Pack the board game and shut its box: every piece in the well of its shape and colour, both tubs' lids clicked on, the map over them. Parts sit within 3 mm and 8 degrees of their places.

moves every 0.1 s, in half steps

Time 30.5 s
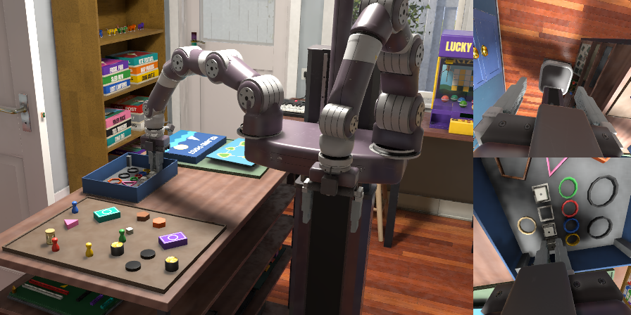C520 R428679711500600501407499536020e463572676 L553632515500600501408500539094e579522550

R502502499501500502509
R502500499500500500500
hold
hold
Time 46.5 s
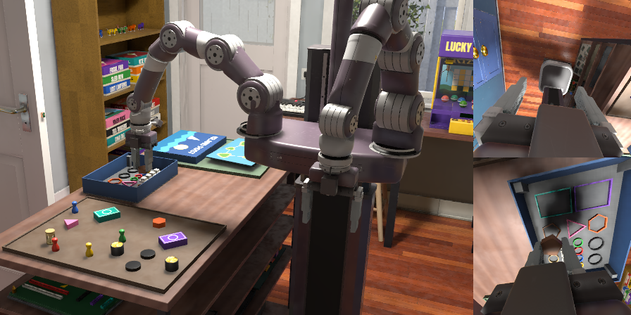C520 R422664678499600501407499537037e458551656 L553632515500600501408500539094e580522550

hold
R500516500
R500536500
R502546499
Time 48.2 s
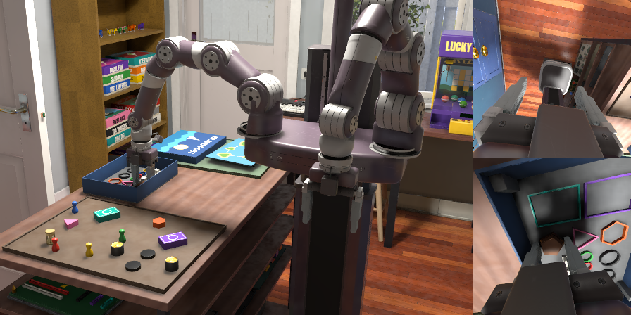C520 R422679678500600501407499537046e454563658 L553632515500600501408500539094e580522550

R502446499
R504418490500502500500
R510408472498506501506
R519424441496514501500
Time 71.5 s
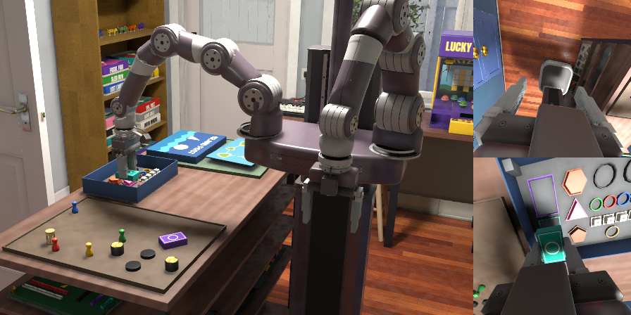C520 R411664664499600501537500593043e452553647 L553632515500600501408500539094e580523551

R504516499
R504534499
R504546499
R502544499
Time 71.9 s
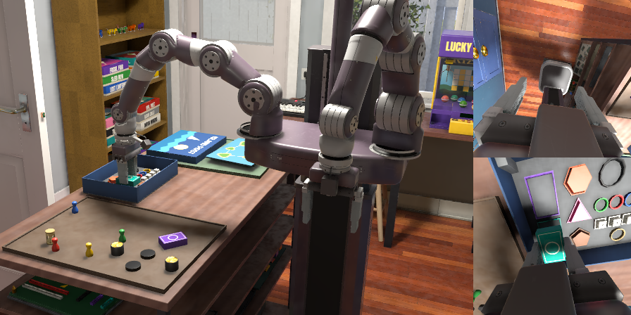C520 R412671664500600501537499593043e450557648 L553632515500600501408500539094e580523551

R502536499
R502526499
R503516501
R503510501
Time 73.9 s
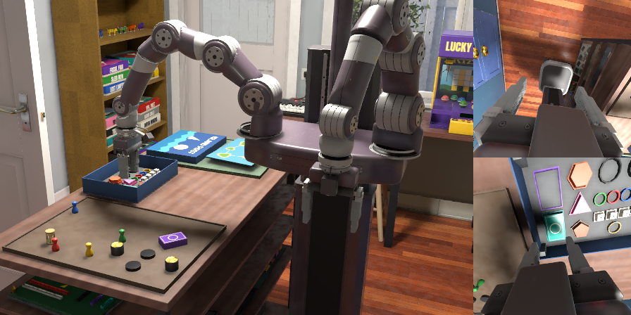C520 R414661659499600501532499595052e454548644 L553632515500600501408500539094e580523551

R553476406499472498500
R553490401497472499500
R555498400497472499500
R558500402499472498500
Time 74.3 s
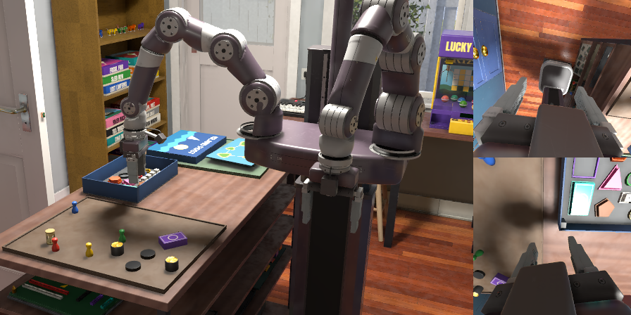C520 R425658639499600501513499599060e458540632 L553632515500600501408500539094e580523551

R558500402500470500500
R558500402498470501500
R557500400497470499500
R557500400499472498500
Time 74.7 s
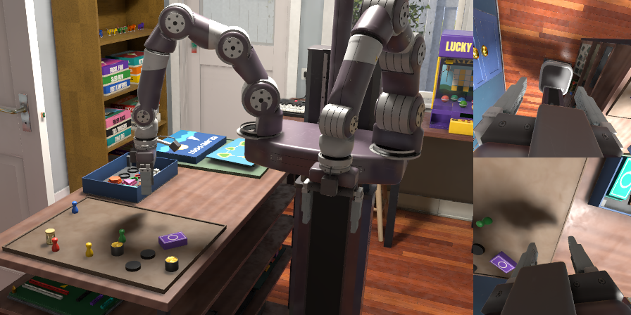C520 R436659618499600501492499600060e461536619 L553632515500600501408500539094e580523551

R556500402499472498500
R558500402497470499500
R556502402497470499500
R558506402500472500500
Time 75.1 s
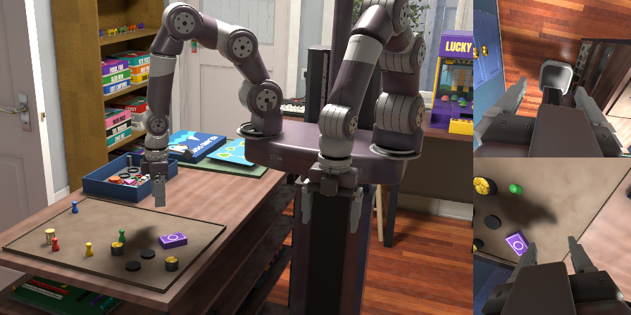C520 R447659598499600501472499596060e466535604 L553632515501600501408500539094e580523551

R556516402500472500500
R552528408497472499500
R541538434497480499500
R526542462497488499500
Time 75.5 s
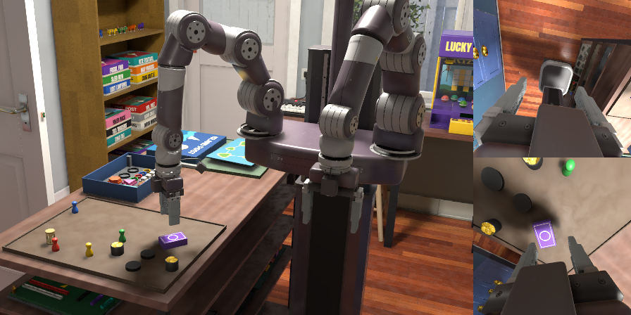C520 R457664580499600501455499589060e470539588 L553632515500600501408500539094e580523551

R513528484
R507512497
hold
hold
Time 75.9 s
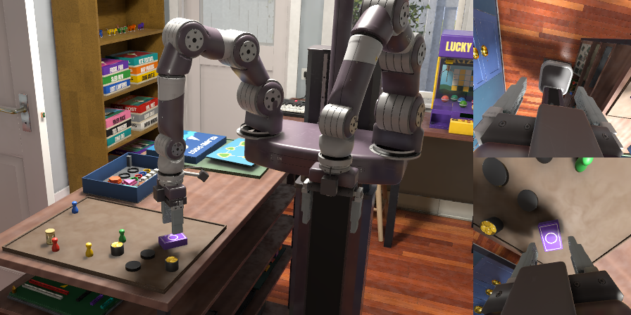C520 R458668578499600500453500588060e469542586 L553632515500600501408500539094e580523551

R504512499
R503526497
R502532499
R503532501
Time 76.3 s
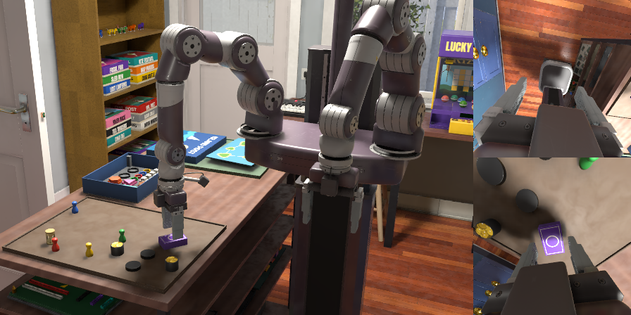C520 R458673578500600500453500588060e467547584 L553632515500600501408500539094e580523551

R503526501e499528498 Le500498500
R503520501e504522500 Le499498498
R503510501e502514499
R501504502
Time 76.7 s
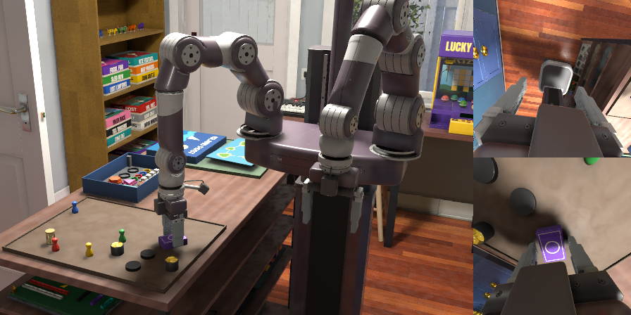C520 R458677578500600500453500588060e467551584 L553632515500600501408500539094e580523551

hold
hold
R503498501500500500479
hold
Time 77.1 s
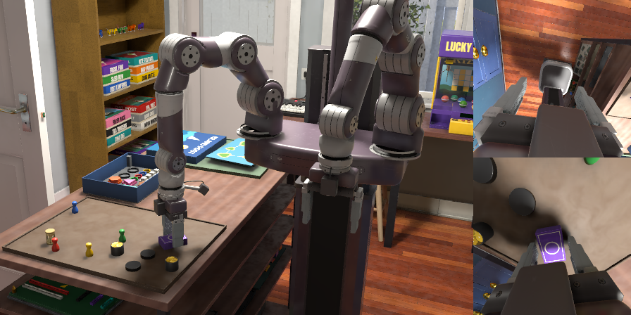C520 R458678578500600500453500588046e467552584 L553632515500600501408500539094e580523551

hold
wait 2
R502498499500500500494
hold
hold
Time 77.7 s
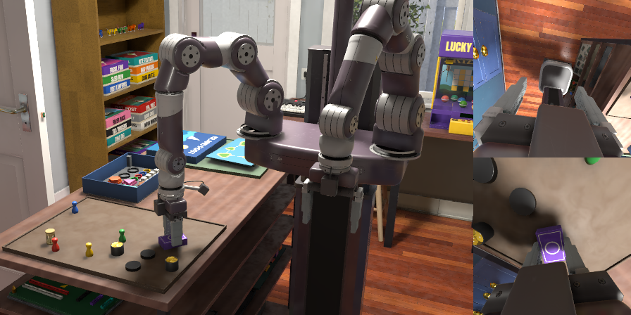C520 R458678577500600500453500588043e467552583 L553632515500600501408500539094e580523551

hold
R501474502
R500446504
R494418513500502500500
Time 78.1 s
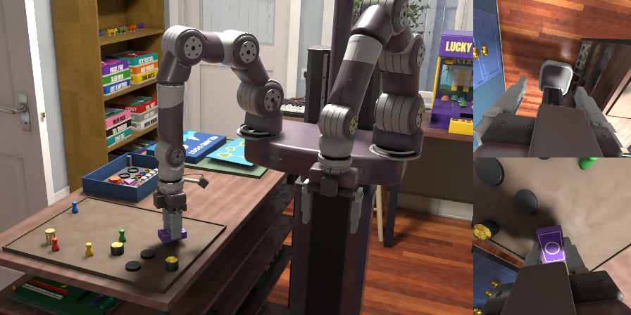C520 R458671578499600500453500588043e469547585 L553632515500600501408500539094e580523551

R485406527500506500500
R465420553500514500500
R449448576502520499500
R439474591502524499500
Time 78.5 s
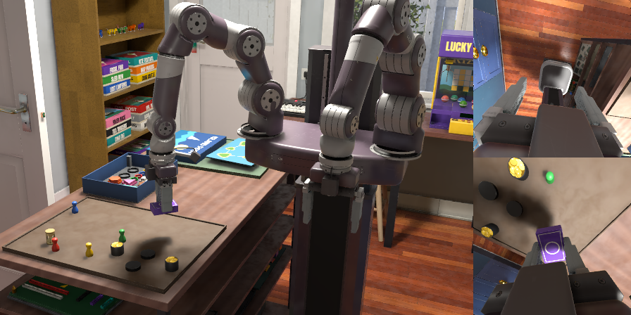C520 R450657590500600499463500593043e471534597 L553632515500600501408500539094e580523551

R435488595503526501500
R435496597503526501500
R433498598501526502500
R436498599501526502500
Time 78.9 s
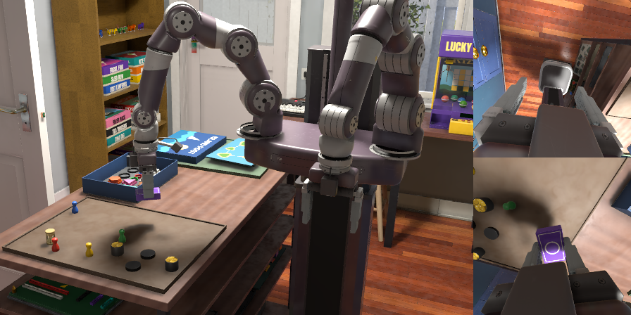C520 R436656609500600499480501598043e465534612 L553632515500600501408500539094e580523551

R436500599503526501500
R435500597503526501500
R433500598503526501500
R433498598503526501500
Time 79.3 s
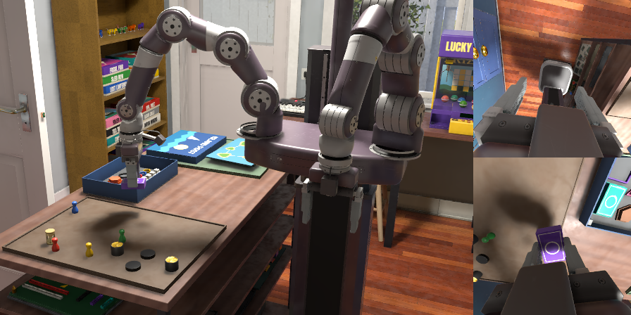C520 R422656629500600500499500600043e459539624 L553632515500600501408500539094e580523551

R436500599501524502500
R436500599501524502500
R433500598503526501500
R433502598503526501500
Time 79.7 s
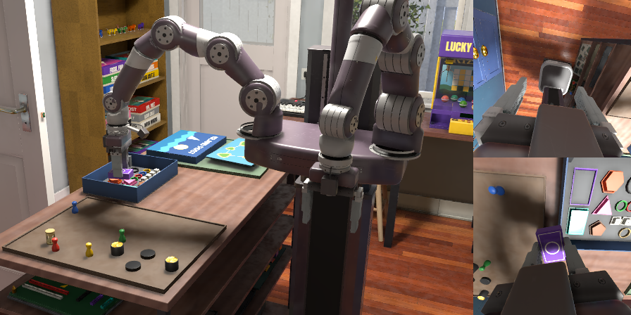C520 R408656649500600500516500599043e454546636 L553632515500600501408500539094e580523551

R435506597501526502500
R435512597501526502500
R439520591503524501500
R455532570503518501500
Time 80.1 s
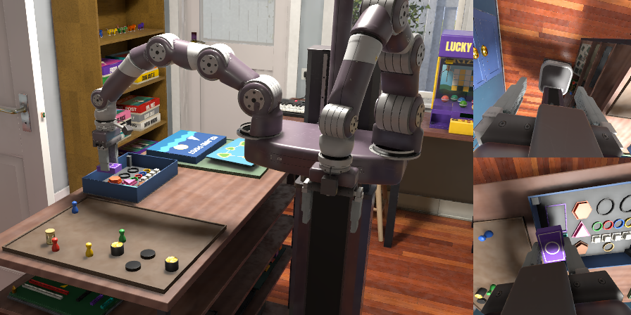C520 R395659667500600500533500594043e448559646 L553632515500600501408500539094e580523551

R471540546501512502500
R487528522501506502500
hold
hold
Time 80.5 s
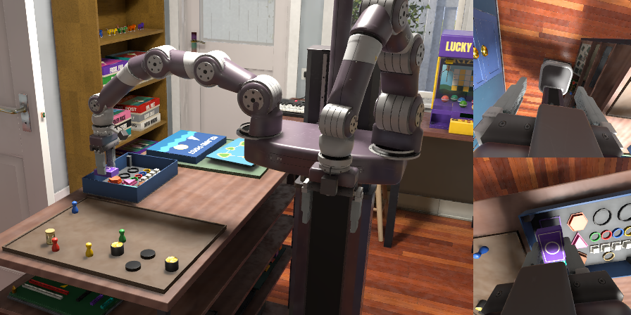C520 R392664671500600500536500593043e446568649 L553632515500600501408500539094e580523551

hold
R503516501
R503534501
R504546500
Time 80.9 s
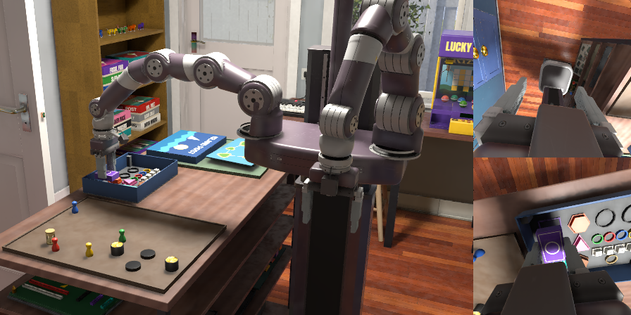C520 R393669672500600500537500593043e446571650 L553632515500600501408500539094e580523551

R504544499
R502536499
R502526499
R503516501
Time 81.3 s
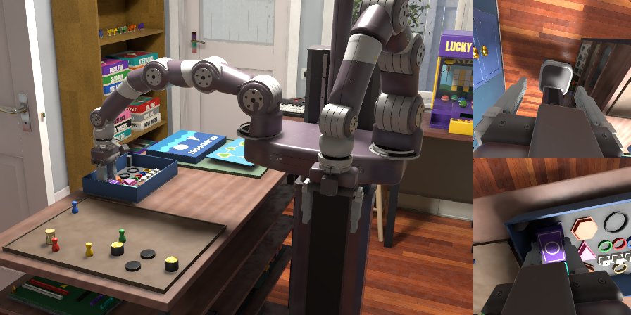C520 R393676671500600500537500593043e445578650 L553632515500600501408500539094e580523551

R503510501
R503506501
R502506499501502502510
R502502499501502502509
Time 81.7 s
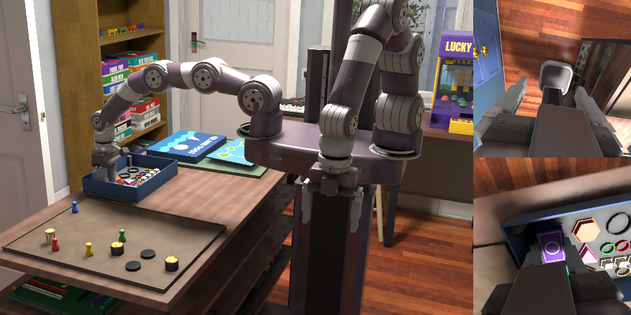C520 R393679671499600501537500593053e445579650 L553632515500600501408500539094e580523551

R502498499500500500500
hold
hold
hold
R503474501
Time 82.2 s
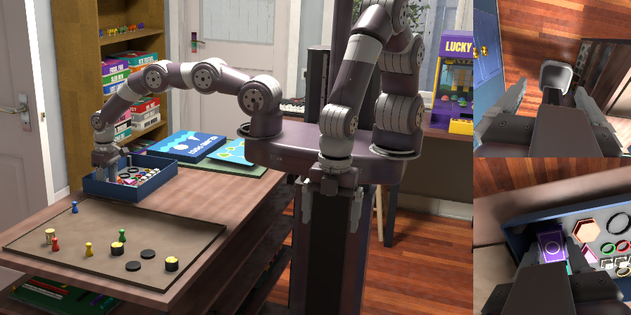C520 R393678671499600501537500593052e445580650 L553632515500600501408500539094e580523551

R504446499
R506418487
R512410470500496500497
R519426439501492502500
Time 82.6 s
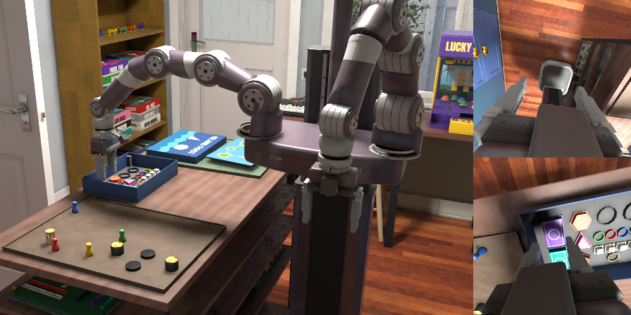C520 R393664669499600501536500593049e447566648 L553632515500600501408500539094e580523551

R529454411501490502500
R533476394501490502500
R532488390500488500500
R533496390498488501500
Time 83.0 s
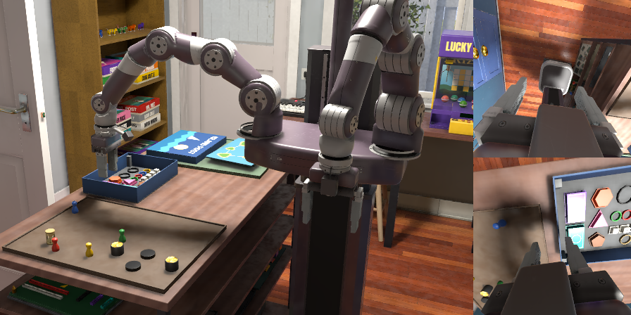C520 R399658649497600502529499596049e450553636 L553632515500600501408500539094e580523551

R534498392499488503500
R534498392499488503500
R533498390501488502500
R533500390501488502500
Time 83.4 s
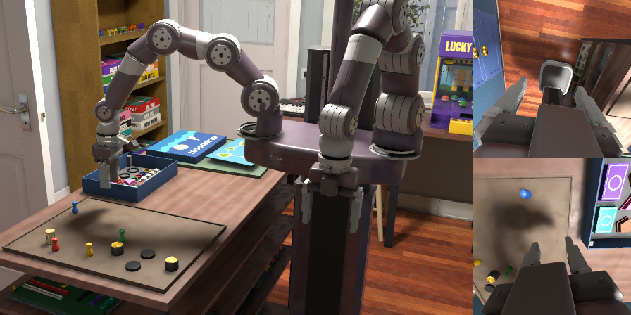C520 R406658626495600502521499598049e452547623 L553632515500600501408500539094e580523551

R533500390499488503500
R533500390499488503500
R533498390499488503500
R533498390499488503500
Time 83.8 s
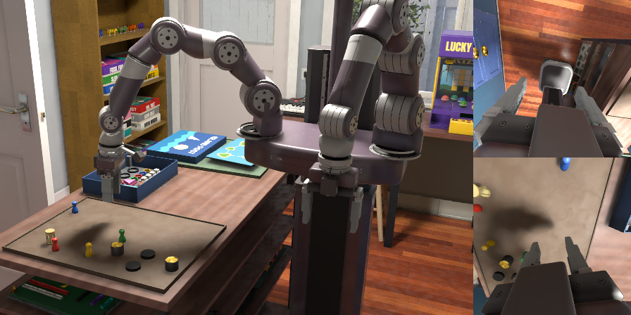C520 R412658603493600502513499599049e456544609 L553632515501600501408500539094e580523551

R533500390499486503500
R532502390497486503500
R532506390497488503500
R532516392499488503500
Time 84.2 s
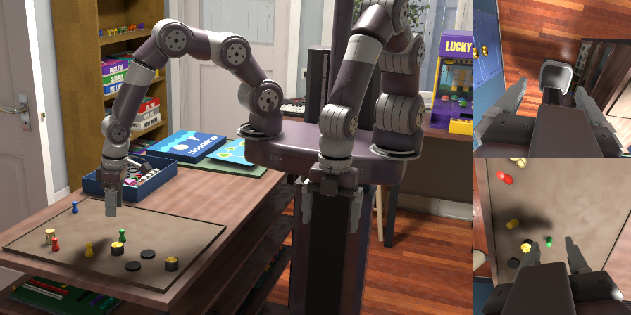C520 R418659581490600501504499600049e460544596 L553632515500600501408500539094e580523551

R531526399499488503500
R524538426
R516540453498496501500
R509528479
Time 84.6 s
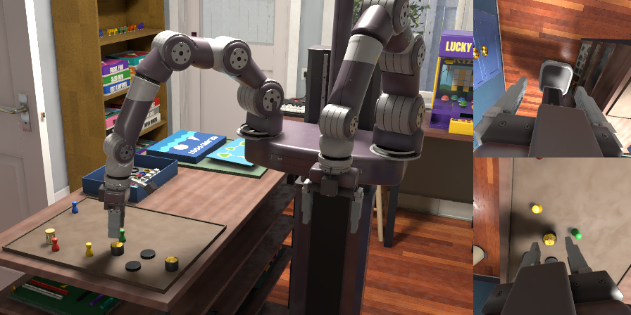C520 R423666565489599501498499600049e462551585 L553632515500600501408500539094e580523551

R504510494498498501500
hold
hold
R503510501
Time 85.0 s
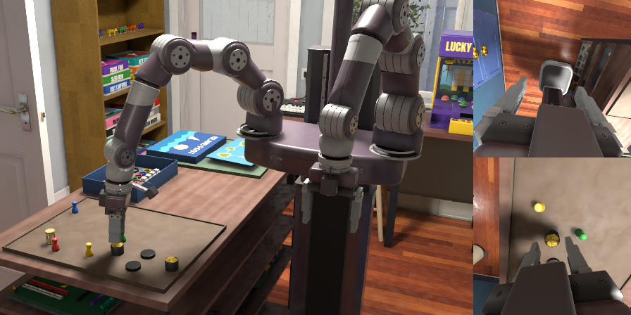C520 R423668564489599500498500600049e461552584 L553632515500600501408500539094e580523551

R503524501
R503530501
R502530499
R502524499
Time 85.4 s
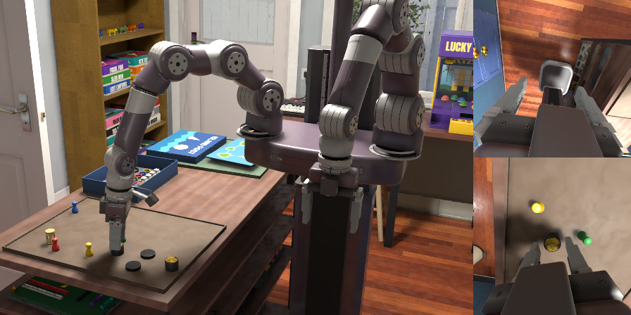C520 R423674564489599500498500600049e460557583 L553632515500600501408500539094e580523551

R503518503
R503510501
R503506501
hold
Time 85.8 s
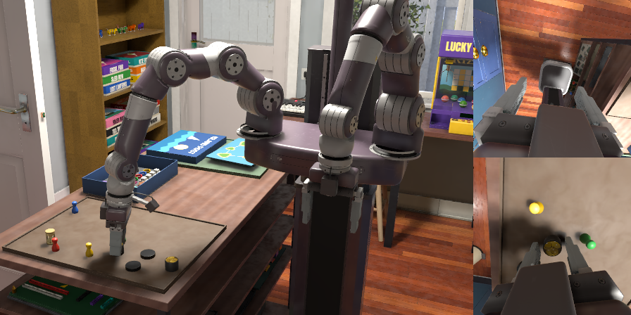C520 R423677564489599500498500600049e459560583 L553632515500600501408500539094e580523551

hold
R503496501500500500479
hold
hold
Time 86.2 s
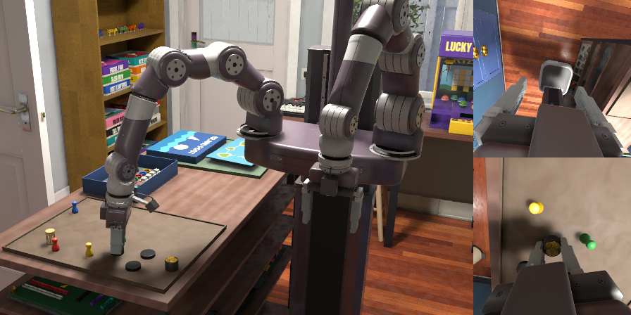C520 R423677564489599500498500600033e459560583 L553632515500600501408500539094e580523551

hold
hold
R503498501498500501494
hold
hold
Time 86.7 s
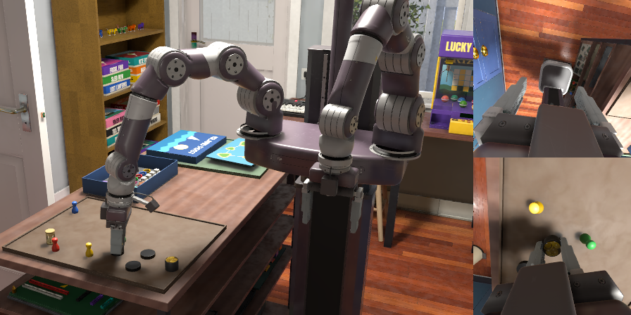C520 R423677564489599499498501600033e459559583 L553632515500600501408500539094e580523551

hold
R503472501
R501444504
R500416515
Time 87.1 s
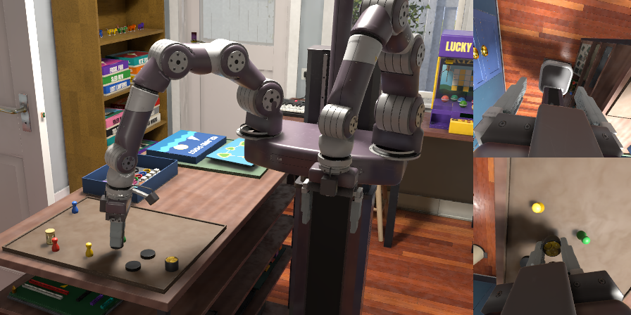C520 R423670564489599499497501600033e460555584 L553632515500600501408500539094e580523551

R496406534502502499500
R492420566502504499500
R488444593502506499500
R484472610500508500500
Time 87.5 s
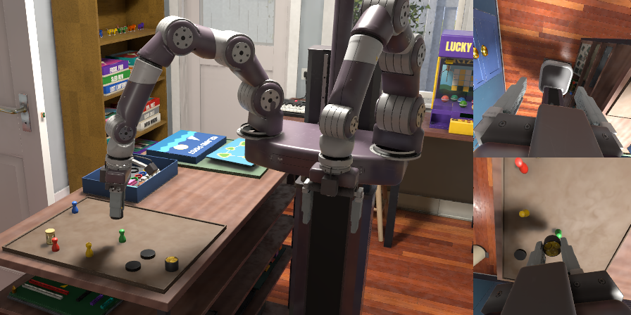C520 R421656579489599500500501600033e463542594 L553632515500600501408500539094e580523551

R483488614500508500500
R484496616502506499500
R482498617503506501500
R483498619503508501500
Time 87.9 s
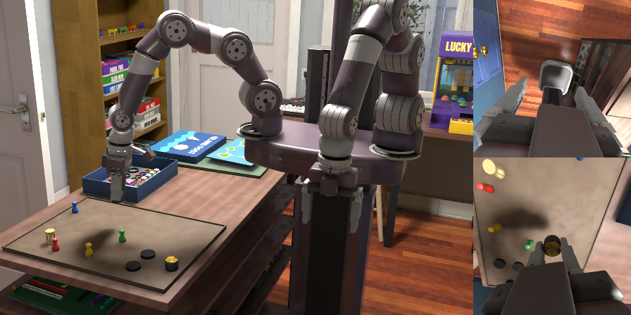C520 R417655602489599500505501600033e460540608 L553632515500600501408500539094e580523551

R485498618503508501500
R485498618502508499500
R483498619500506500500
R483498619501506502500
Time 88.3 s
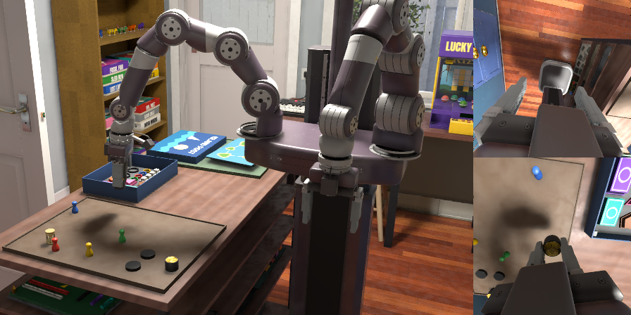C520 R413655627489599500510501600033e458540622 L553632515500600501408500539094e580523551

R483500619503508501500
R483500619503508501500
R483500619502506499500
R483498619502506499500
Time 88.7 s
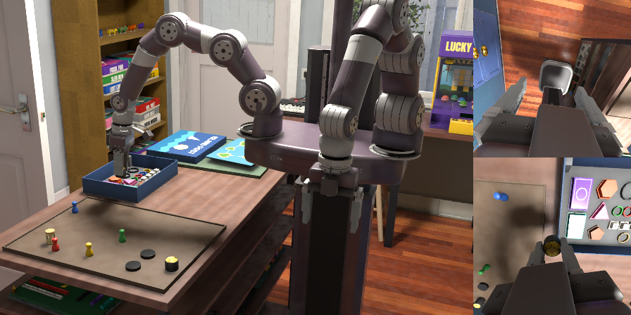C520 R409655650490599501514500599033e457543636 L553632515500600501408500539094e580523551

R483498619503508501500
R483500619501508502500
R484500616501506502500
R482500617503506501500
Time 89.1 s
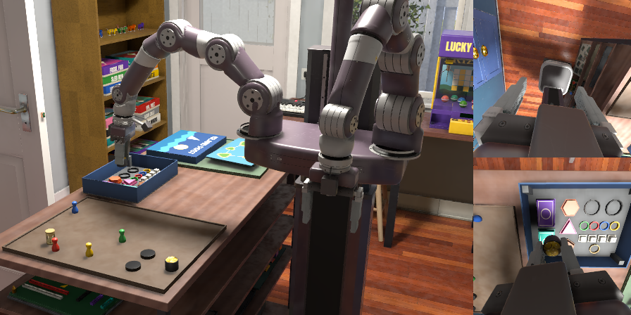C520 R405656674489599502519500598033e456550649 L553632515500600501408500539094e580523551

R482504617503508501500
R482512617503508501500
R484522612501506502500
R489532586501506502500
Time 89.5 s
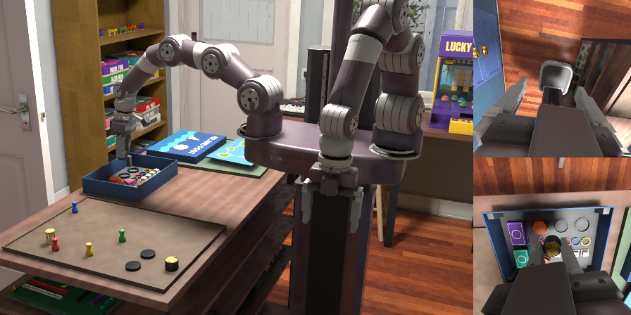C520 R401659697490599502524500597033e455562662 L553632515500600501408500539094e580523551

R494538554
R498526527
hold
hold
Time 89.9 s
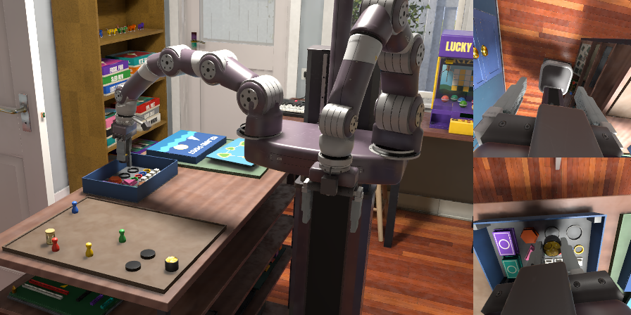C520 R401664702489599503525500597033e455570666 L553632515500600501408500539094e580523551

hold
R502516499
R502534499
R504546499
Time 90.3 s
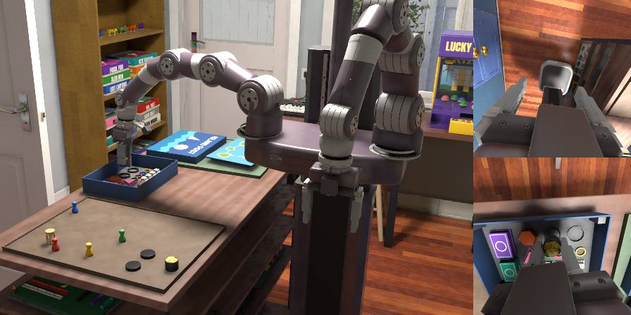C520 R401668702489599503525500597033e455573666 L553632515500600501408500539094e580523551

R502544499
R502536499
R501526497
R502516499
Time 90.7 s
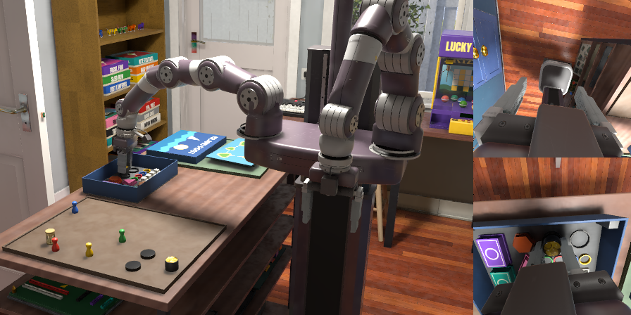C520 R401676702489599503525500597033e454580667 L553632515500600501408500539094e580523551

R502512499
R502506499
R502506499500500500510
R502502499500500500509
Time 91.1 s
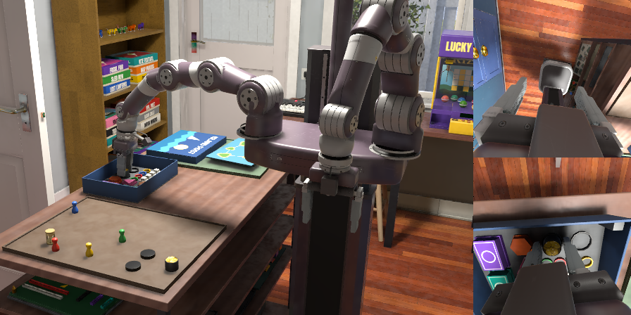C520 R401678702489599503525500597042e454582667 L553632515500600501408500539094e580523551

hold
hold
R504498499
hold
hold
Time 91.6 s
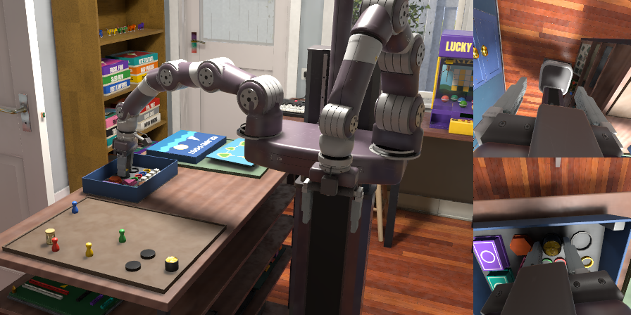C520 R401678702489599503525500597042e454582667 L553632515500600501408500539094e580523551

hold
R502472499
R503442497
R508416482500498500500
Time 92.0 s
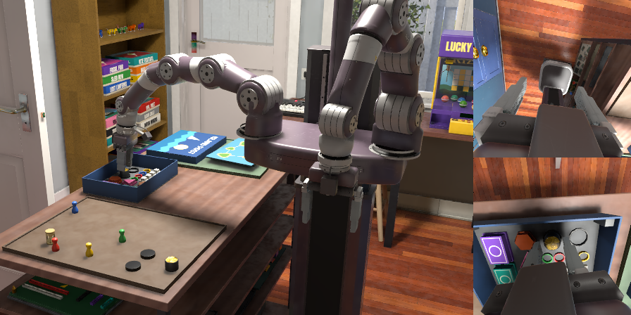C520 R401671702489599503525500597042e454577666 L553632515500600500408500539094e580523551

R517410461500496500508
R528428431500492500500
R538456407499488498500
R543480392499486498500
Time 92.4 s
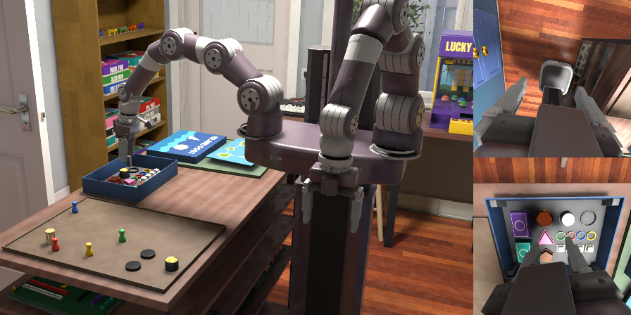C520 R407658687488599503519499598050e457557659 L553632515500600500408500539094e580523551

R545492387499486498500
R547498386499486498500
R547500386499486498500
R546500389497486499500
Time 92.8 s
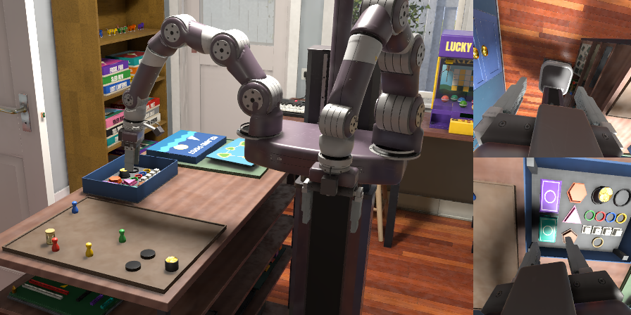C520 R416658664489599502509499600050e460546647 L553632515500600500408500539094e580523551

R546500389497486499500
R545498387497486499500
R545498387499486498500e502472439 Le500502500
R546500389499486498500
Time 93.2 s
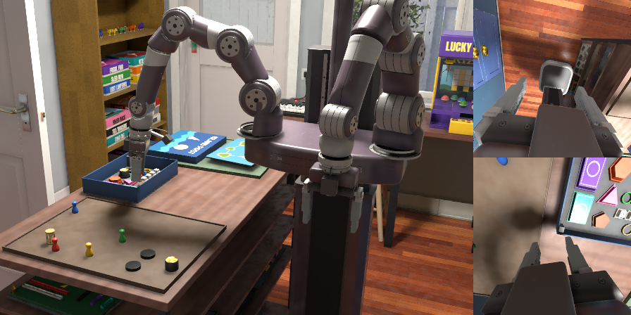C520 R424658641489599501499499600050e461539635 L553632515500600500408500539094e580523551

R546500389498486501500
R546500389498486501500
R546498389497486499500
R545500387499486498500
